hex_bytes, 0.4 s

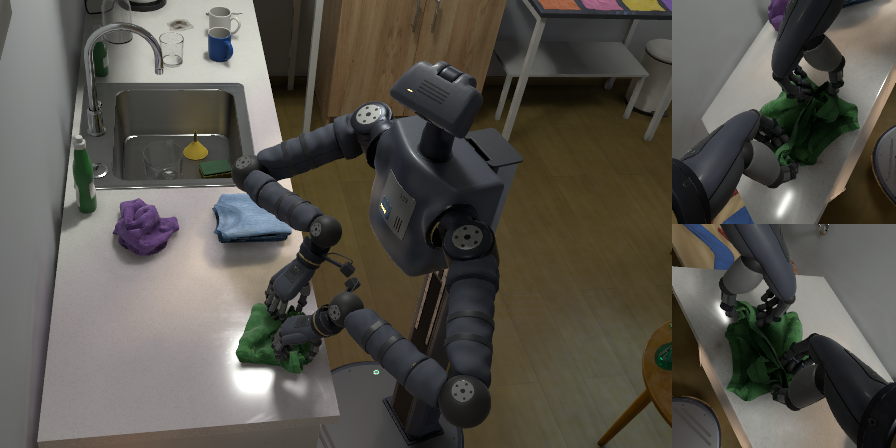R 50 1391 1236, 5 100 4, -76 7 -65, 31, tips 15 25 124, 21 70 125, 4 72 125, -13 71 122, -28 73 109. L 71 1390 1121, 6 100 -2, 94 -6 -34, 35, tips 15 -21 124, 21 -71 126, 4 -72 125, -12 -72 122, -28 -73 109. Base. Camera 1434, 7 66 74, 99 -11 0

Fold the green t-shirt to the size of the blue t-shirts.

7D183E8137CA7F3800FE781994E7957F973B7CA8007957E48007A48007FE7A78007E37C580A82F807800C178017DF8008008428008018528008008498007FE849800800800800
